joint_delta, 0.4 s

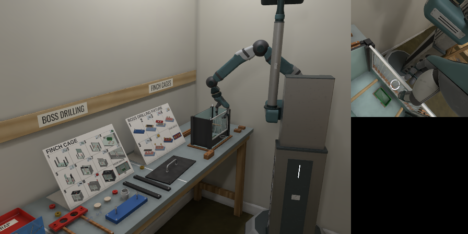R joints -90 43 90 70 -168, 81 482 206, 12 24 -96, -16 -95 -26, 30, tips 15 22 124, 23 68 124, 5 66 123. Torso joints 740. Base. Camera -1756 293 798, 92 25 -31, 26 -97 -2

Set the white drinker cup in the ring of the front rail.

R500468496536500528t500489500i498515501m499517502 B500500500
